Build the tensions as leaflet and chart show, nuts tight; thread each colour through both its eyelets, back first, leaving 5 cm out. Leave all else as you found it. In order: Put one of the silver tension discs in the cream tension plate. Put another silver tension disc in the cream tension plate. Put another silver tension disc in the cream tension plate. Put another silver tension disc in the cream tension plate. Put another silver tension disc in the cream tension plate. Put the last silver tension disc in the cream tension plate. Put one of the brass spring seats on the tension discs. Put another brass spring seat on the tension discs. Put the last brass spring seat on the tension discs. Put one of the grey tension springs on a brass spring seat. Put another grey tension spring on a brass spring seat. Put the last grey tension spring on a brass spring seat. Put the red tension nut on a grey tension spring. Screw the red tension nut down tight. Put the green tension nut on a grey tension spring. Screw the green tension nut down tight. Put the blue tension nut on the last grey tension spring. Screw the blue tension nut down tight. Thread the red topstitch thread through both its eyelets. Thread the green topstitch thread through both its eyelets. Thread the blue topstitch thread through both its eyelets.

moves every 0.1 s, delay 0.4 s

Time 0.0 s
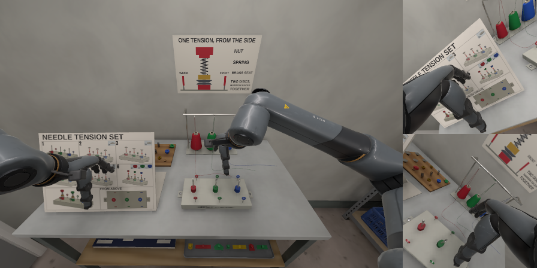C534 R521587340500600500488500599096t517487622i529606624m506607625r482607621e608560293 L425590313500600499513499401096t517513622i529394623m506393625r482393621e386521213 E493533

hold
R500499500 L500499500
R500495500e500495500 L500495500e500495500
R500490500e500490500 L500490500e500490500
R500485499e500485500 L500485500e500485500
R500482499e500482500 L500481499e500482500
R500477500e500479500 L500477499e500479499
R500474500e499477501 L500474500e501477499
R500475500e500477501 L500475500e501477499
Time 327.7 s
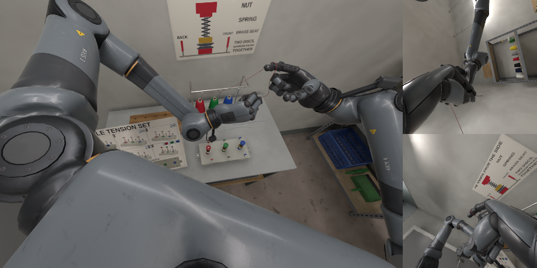C562 R548558314407480469468500595050t517501624i528591625m506544575r487540567e614593220 L545584325567500575439557555000t516458624i524450625m506456569r487459561e436539332 E522562

R520510514505500486500
R522511515505500484500
R522510515505500484500
R521510515505500484500 L499500500499500500500
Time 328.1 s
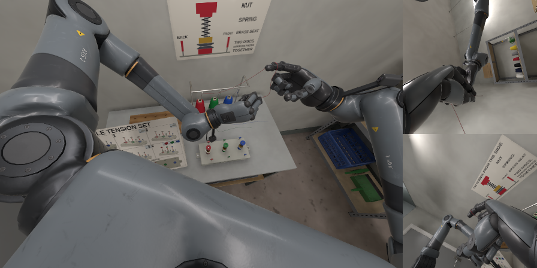C562 R551560317406489469469500595050t517501624i528591625m506544575r487540567e616591223 L545584325567500575439557555000t516458624i524450625m506456569r487459561e437539332 E522562

R520510514506500483500 L497505501495499502500
R519509513506500484500 L494510503490498504500
R512505508503500491500 L493514504486498506500e492497497
R504502503 L492516504484498507500e492496496
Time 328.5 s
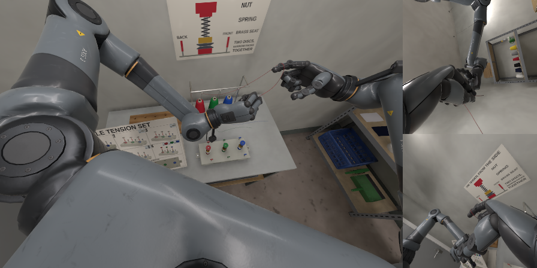C562 R561565323406513469468501595050t517501624i528591625m506544575r487540567e619585229 L545584325567501575439558554000t516458624i524450625m506456569r487459561e436539332 E522562

L492516504483497507500e490497496
L492517504483497507500e485501495
L492518505484497507500e483505494
L492518505484497506500
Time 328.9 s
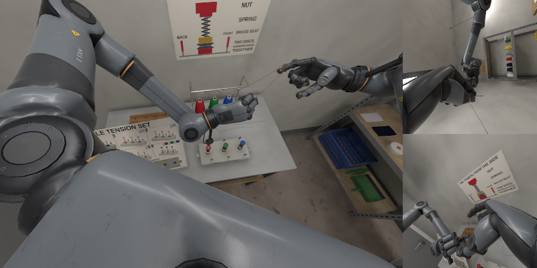C562 R566568327409528470468500595050t517501624i528591625m506544575r487540567e620581232 L542590327563520575432561541000t516458624i524450625m506456569r487459561e433538331 E522562

L492518505483497506500
R499502500501500499500t500502500i500498500 L493519505483497507500
R494511501505497497500t500507500i499493500 L493519505483497507500
R488522503510494496500t500511500i499489500 L492520505484497507500
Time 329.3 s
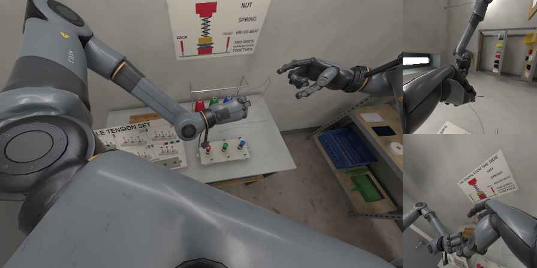C562 R566569327409528470469500595050t517501624i528591625m506544575r487540567e620581232 L538600328557544569425562521000t516458624i524450625m506456569r487459561e427540329 E522562

R483529504514492495500t500511500i499489500 L491521506483497507500e495494497
R481533504515492494500t500510500i499489500e491513510 L490522507483497507500e496494498
R480534504515492493500t500509500i499488500 L490523508483497507500e496495498
R481533503515491493500t500508500i499487500 L490523508484497507500
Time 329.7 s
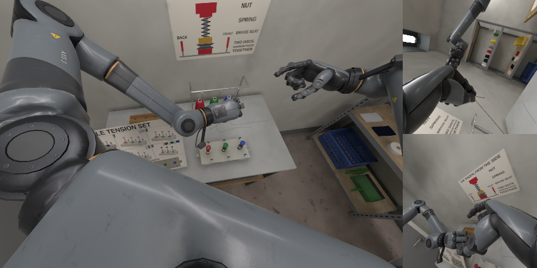C562 R564574328411534468464494593041t517506624i527585625m506544575r487540567e618584234 L534609330548566558418557502000t516458624i524450625m506456569r487459561e423539327 E522562

R481533503515491493500t500507500i499487500 L490524508484498507500
R480534503516491493500t500509500i500493500 L489525509483498507500
R481534502516491493500t500510500i500495500 L488526510483497507500
R482534502515491493500t500503499i500495498 L487528511483497507500
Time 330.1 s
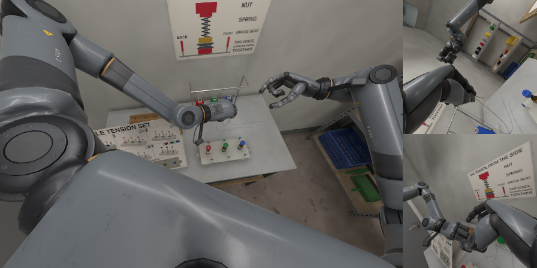C562 R556589329420549467451478585023t517518624i526570625m506544575r487540567e614589238 L530620333538583541413547485000t516458624i524450625m506456569r487459561e422537326 E522562

R482534502515491494500t501511497i499486495m500500498r500500498 L487528512483497507500
R482533502515491494500t500503500i500500499m500501500r500500501 L486529512483497507500
R482533502515491493500t500506499i500497499m500500499r500500499 L486530512483498507500
R483532502515491493500t501510497i500493497m500500497r500500498 L486531512483498506500
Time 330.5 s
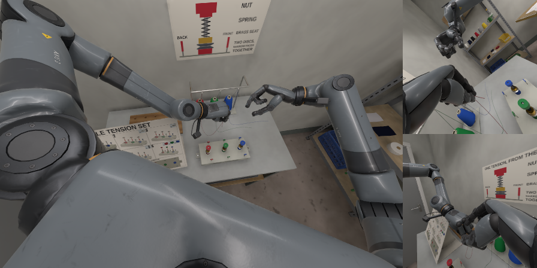C562 R548604330430565470438466570009t517527624i525562625m506544575r487540567e608594242 L525632336528594519410533471000t516458624i524450625m506456569r487459561e420539326 E522562

R484532502515491494500t499498501i500505502m500500501r500500501 L486531511484497506500
R484533501515490494500t500504499i500500501m500499500r500500499 L487532510484497506500
R485533501516490494500t499494502i501509503m500500502r500500502 L491532508483498506500e506528500
R486533501516491494500m500500501 L493532505483498506500e510527501
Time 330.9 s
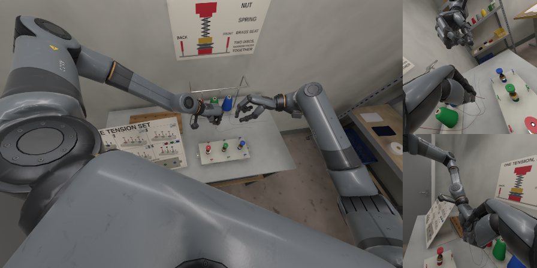C562 R540619331441577477425458552000t517534622i524555622m506544574r487540566e602598246 L518645340518598494409515462000t516458624i524450625m506456569r487459561e418548325 E522562

R486533501515491494500 L496531501486497505500
R486533501515491494500 L499528498489498504500
R485533501515491494500 L500523495493499503500
R485532500514492495500 L500518495
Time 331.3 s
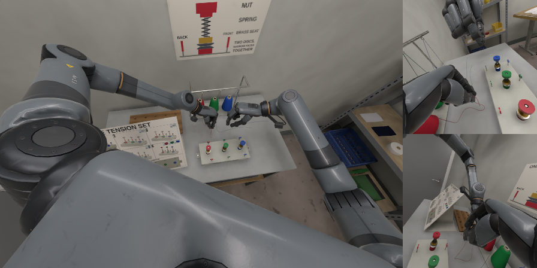C562 R534634333450586488416456530002t517533623i525560624m506544574r487540566e597602248 L513659343510595470410496457000t515458624i524450625m506456569r487459561e420560325 E522562

R488527500509495497500e492504503 L500511496
R491521500
R495511500
hold
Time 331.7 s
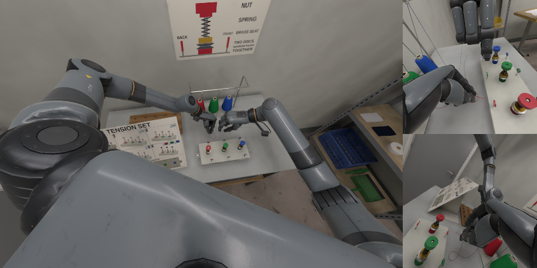C562 R528649333459591501409459509005t517531623i525561624m506544575r487540567e592605250 L513669341507591459411487456000t515458624i524450625m506456569r487459561e425568325 E522562

hold
hold
hold
hold
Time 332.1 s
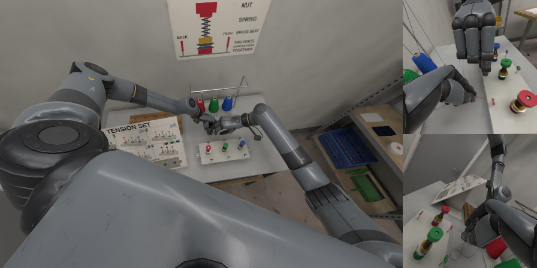C562 R525655334459591503409459506005t517531623i525561624m506544575r487540567e590605251 L513670340507591459411487456000t515458624i524450625m506456569r487459561e425568325 E522562

hold
hold
hold
hold
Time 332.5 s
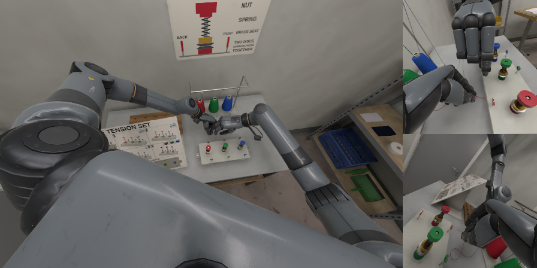C562 R525655334459591503409459507005t517531623i525561624m506544575r487540567e590605251 L513670340507591460411487456000t515458624i524450625m506456569r487459561e425568325 E522562

hold
hold
hold
L497503495
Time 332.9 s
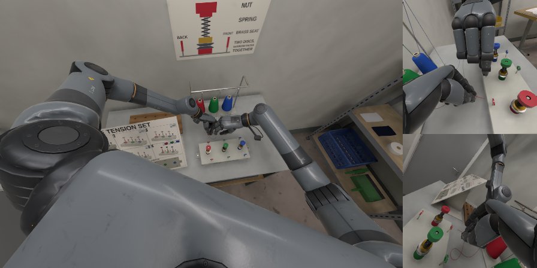C562 R525655334459591503409459507005t517531623i525561624m506544575r487540567e590605251 L513670340507591460411487456000t515458624i524450625m506456569r487459561e425568325 E522562

L495505490
L496504491
hold
hold
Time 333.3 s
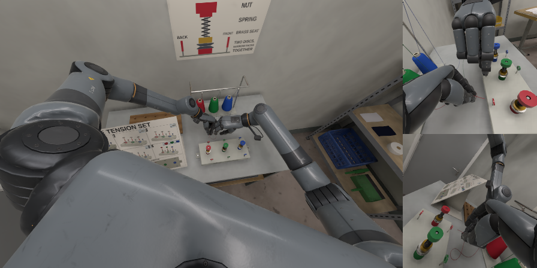C562 R525655334459591503409459507005t517531623i525561624m506544575r487540567e590605250 L512671340507591459411487456000t515458624i524450625m506456569r487459561e425568324 E522562

R501500500
hold
hold
hold
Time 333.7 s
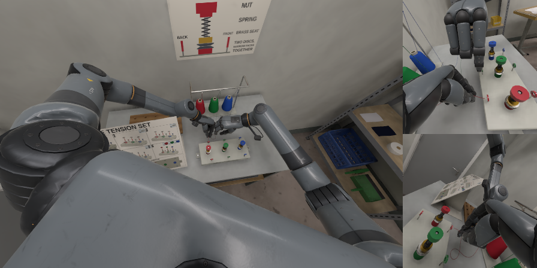C562 R526655334459591503409459507005t517531623i525561624m506544575r487540567e590605251 L512672337507591460411487456000t515458624i524450625m506456569r487459561e424569324 E522562

hold
hold
L501500499
L501501497
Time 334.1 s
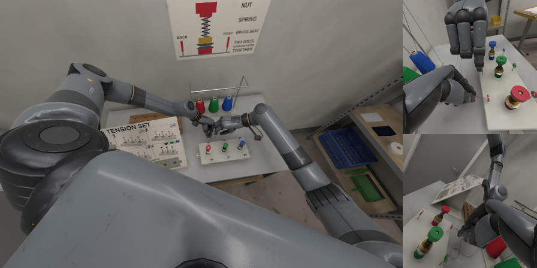C562 R526655334459591503409459507005t517531623i525561624m506544575r487540567e590605251 L511672338507591460411487456000t515458624i524450625m506456569r487459561e424569324 E522562

L501501494
L500501493
L499501493
L499501491
L499501490
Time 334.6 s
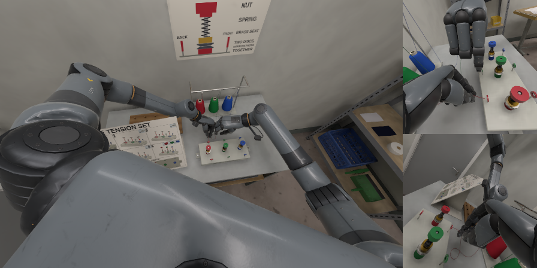C562 R526655334459591503409459507005t517531623i525561624m506544575r487540567e590605250 L512672337507591459411487456000t515458624i524450625m506456569r487459561e424569324 E522562

L499501491
L499501494
hold
hold
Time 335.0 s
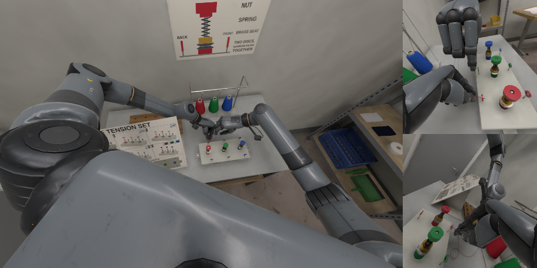C562 R526655334459591503409459507005t517531623i525561624m506544575r487540567e590605250 L512672333507591459411487456000t515458624i524450625m506456569r487459561e423568324 E522562

hold
hold
hold
hold
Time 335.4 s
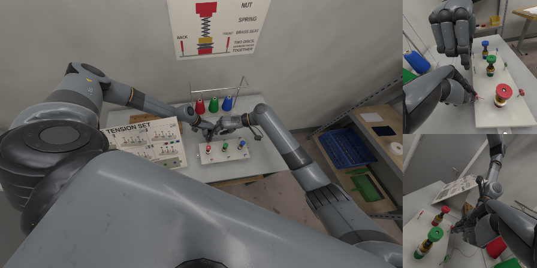C562 R526655334459591503409459507005t517531623i525561624m506544575r487540567e590605251 L511673331507591460411487456000t515458624i524450625m506456569r487459561e423568324 E522562

R495503495502505499500
R489507491504511498500
R486510487506514498500 L500499499
R485510486507515499500
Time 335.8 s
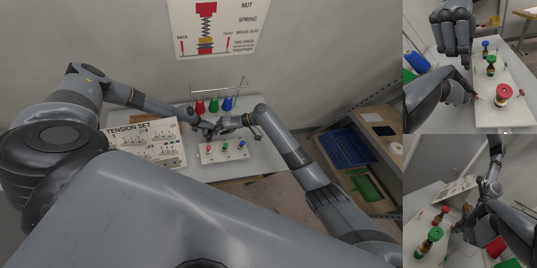C562 R526655334459591503409459507005t517531623i525561624m506544575r487540567e590605250 L511673331507591460411487456000t515458624i524450625m506456569r487459561e423568324 E522562

R484510486507515499500
R483510487507515499500
R483510487507516498500
R484509488507515498500
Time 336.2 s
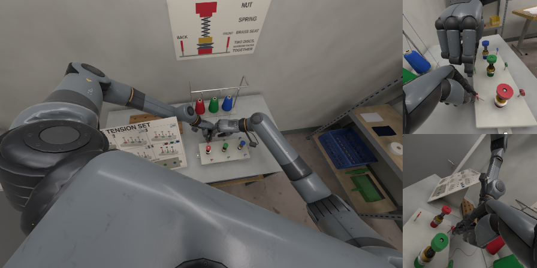C562 R521658330463592515410461519005t517531623i525561624m506544575r487540567e590610237 L511672331507591459411487456000t515458624i524450625m506456569r487459561e423568324 E522562

R487510491506511499500
R492511496504507500500
R496509499
hold
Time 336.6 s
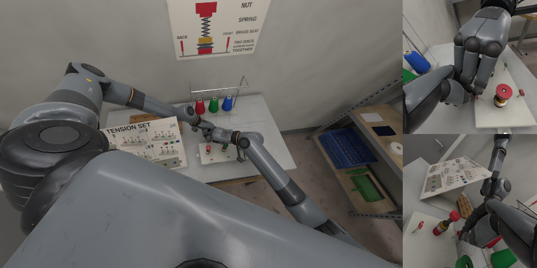C562 R515662325471590532415460535005t517531623i525561624m506544575r487540567e584616222 L511672331507591459411487456000t515458624i524450625m506456569r487459561e423568323 E522562

hold
hold
hold
R500500499
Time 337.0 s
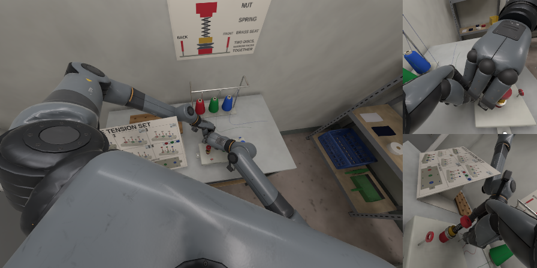C562 R512666324474589539418459541005t517531623i525561624m506544575r487540567e580618218 L511672331507591460411487456000t515458624i524450625m506456569r487459561e423568324 E522562

hold
R500501499
hold
hold
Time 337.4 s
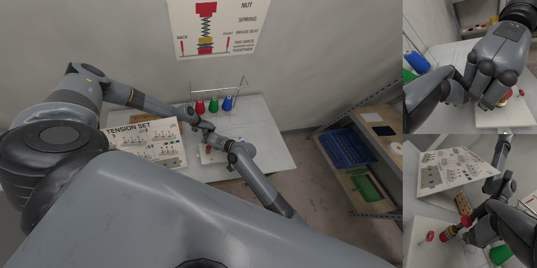C562 R512666324474589538418459541005t517531623i525561624m506544575r487540567e580618218 L511672331507591460411487456000t515458624i524450625m506456569r487459561e423568324 E522562

hold
R500505502
R501511503
R500512503
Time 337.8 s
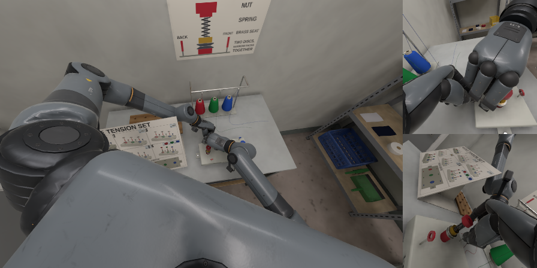C562 R512666323474589538418459541005t517531623i525561624m506544575r487540567e580618218 L511672331507591460411487456000t515458624i524450625m506456569r487459561e423568324 E522562

R500511503
R500506502
R500502500
hold
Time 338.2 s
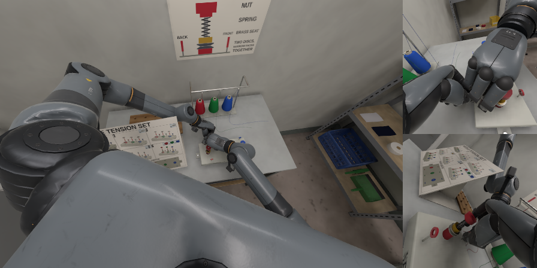C562 R512670324474589538418459541005t517531623i525561624m506544575r487540567e580618219 L511672331507591460411487456000t515458624i524450625m506456569r487459561e423568324 E522562

Rt500502500i500499500
Rt500504500i500497500
hold
Rt500504500i500496500
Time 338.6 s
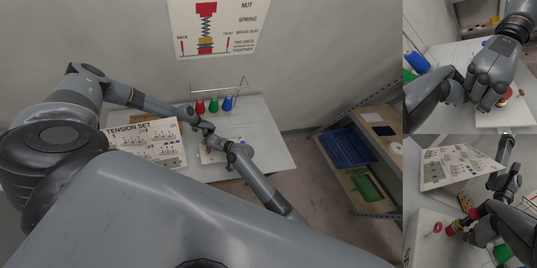C562 R512672325474589538418459541005t517531623i525561624m506544575r487540567e580618220 L511672331507591460411487456000t515458624i524450625m506456569r487459561e423568324 E522562

Rt500504500i500496500
Ri500496500
Rt500504500i500496500
Rt500504500i500496500
Ri500496500
